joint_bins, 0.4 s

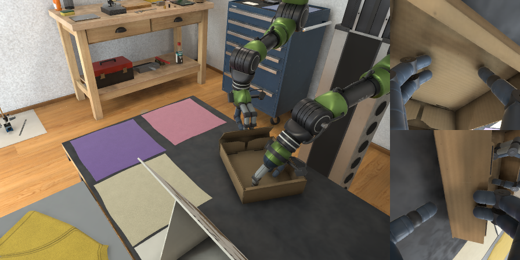R joints -21 -6 91 -3 -86 -50, 415 -31 72, 19 56 -80, 26 76 60, 44, tips 0 -31 129, 12 30 131, -12 30 131. L joints -7 -6 81 2 -34 -160, 468 135 22, 1 -25 -97, 99 15 -2, 64, tips 0 41 145, 12 -40 146, -12 -40 146. Torso joints 820. Base. Camera 962 540 617, -43 -70 -58, -86 51 1

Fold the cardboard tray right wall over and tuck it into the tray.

113 140 113 121 123 143 91 128 128 128 128 129 128 128 128 128 128 128 128 128 128 128 135 128 128 128 128 128 128 128 128 128 128 128 128 128
